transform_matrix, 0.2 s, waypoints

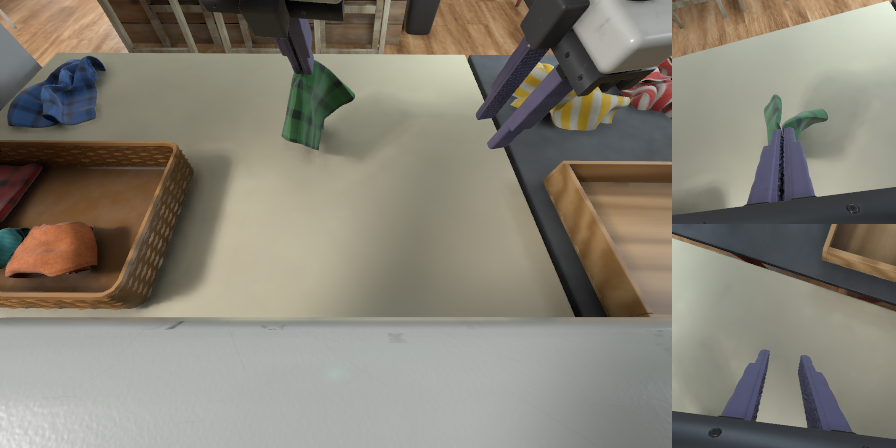R 426 -209 906, 21 0 -98, -96 -17 -20, 36. L 511 45 940, 55 -7 -83, -14 -99 0, 2. Base. Head 0 60. Camera 137 0 1144, 50 0 -87, 0 -100 0
right matrix: 0.162 -0.965 0.208 0.426 -0.986 -0.167 -0.004 -0.209 0.039 -0.205 -0.978 0.906; gripper: 0.036
left matrix: 0.824 -0.141 0.549 0.511 -0.120 -0.990 -0.074 0.045 0.554 -0.004 -0.832 0.940; gripper: 0.002
base: 0.000 0.000 0.000
head: 0.000 1.046

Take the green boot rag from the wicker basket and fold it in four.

right matrix: 0.154 -0.963 0.220 0.426 -0.987 -0.158 -0.001 -0.209 0.036 -0.217 -0.975 0.906
left matrix: 0.746 -0.170 0.644 0.503 -0.133 -0.985 -0.107 0.054 0.653 -0.006 -0.758 0.978; gripper: 0.000
